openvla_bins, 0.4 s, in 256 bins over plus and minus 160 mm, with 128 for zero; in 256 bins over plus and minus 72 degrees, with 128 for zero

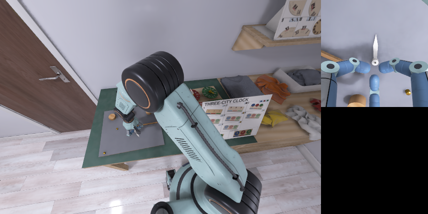R -180 154 738, 0 57 82, -98 15 -10, 17, tips 0 -17 132, 14 8 133, -14 8 132. Base. Head -7 56. Camera 734, 0 -56 -83

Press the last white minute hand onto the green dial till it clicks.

128 139 142 128 113 107 32 128 128 128 128 128 128 128 128 128 128 128 128 128 128
